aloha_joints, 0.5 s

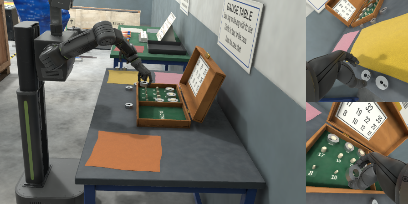R joints 124 13 -128 101 -99 67 -69, 548 -54 89, -1 0 -100, 91 -41 -1, 38, tips 12 13 104, 21 64 105, 5 63 105, -8 36 47, -18 35 43. L joints 109 100 -107 103 108 -61 -36, 416 464 66, 0 0 -100, -82 57 0, 50, tips 13 -8 105, 20 -71 105, 5 -70 105, -8 -34 56, -18 -33 50. Torso joints 649. Base. Camera 471 -1783 703, 7 92 -39, 100 -5 7
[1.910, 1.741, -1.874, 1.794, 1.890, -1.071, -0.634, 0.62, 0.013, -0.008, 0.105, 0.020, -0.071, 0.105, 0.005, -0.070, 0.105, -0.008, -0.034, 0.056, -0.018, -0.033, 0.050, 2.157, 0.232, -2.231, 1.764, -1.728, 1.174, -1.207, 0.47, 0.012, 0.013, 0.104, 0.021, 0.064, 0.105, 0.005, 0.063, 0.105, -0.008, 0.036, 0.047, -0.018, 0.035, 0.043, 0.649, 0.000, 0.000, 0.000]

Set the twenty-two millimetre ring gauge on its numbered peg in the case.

[1.910, 1.741, -1.876, 1.794, 1.890, -1.069, -0.636, 0.63, 0.013, -0.008, 0.105, 0.020, -0.071, 0.105, 0.005, -0.071, 0.105, -0.008, -0.034, 0.056, -0.018, -0.033, 0.049, 2.002, 0.308, -2.213, 1.511, -1.809, 1.022, -1.557, 0.29, 0.014, 0.037, 0.098, 0.019, 0.051, 0.103, 0.005, 0.052, 0.102, -0.008, 0.036, 0.047, -0.018, 0.035, 0.043, 0.650, 0.000, 0.000, 0.000]
